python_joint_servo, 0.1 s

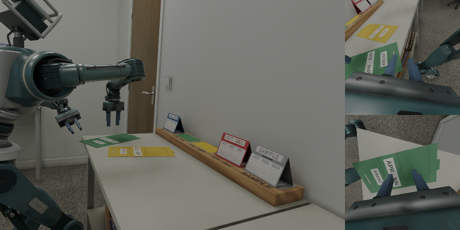R joints 101 27 -109 100 -83 74 -19, 450 -87 82, 1 0 -100, 100 -2 1, 50. L joints 56 48 -91 131 -103 27 -52, 264 -31 63, -8 -87 -49, -86 31 -41, 30. Torso joints 347. Base. Camera -384 -1083 340, 80 58 -15, 59 -80 7
right.servo_j([1.759, 0.470, -1.911, 1.737, -1.446, 1.292, -0.332])
right.gripper.move(0.050)
left.servo_j([0.984, 0.833, -1.584, 2.284, -1.803, 0.470, -0.910])
left.gripper.move(0.030)
torso.move(0.347)
base.move(0.000, 0.000, 0.000)

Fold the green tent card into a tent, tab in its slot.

right.servo_j([1.759, 0.466, -1.911, 1.733, -1.445, 1.293, -0.332])
left.servo_j([0.985, 0.836, -1.584, 2.283, -1.795, 0.468, -0.918])
base.move(-0.010, -0.021, 0.000)
